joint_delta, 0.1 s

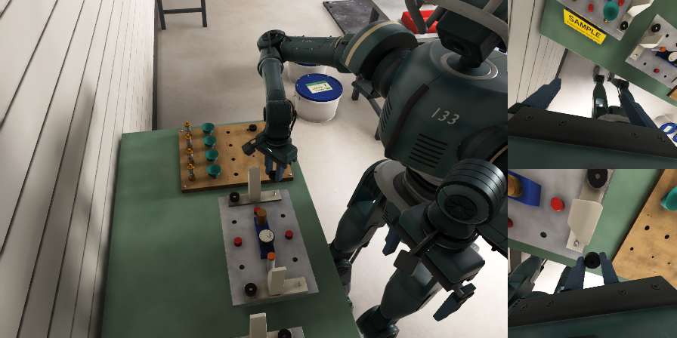R joints 56 63 -74 134 -111 90 49, 307 -224 124, 0 0 -100, 34 -94 0, 27. L joints 106 68 -77 129 -67 107 -115, 315 259 353, 0 0 -100, 0 -100 0, 110. Torso joints 486. Base. Camera 675 425 902, -30 -63 -72, -91 41 2

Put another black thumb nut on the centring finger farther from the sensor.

R505433505476494530602492 L500500500500501500501500 B500500500
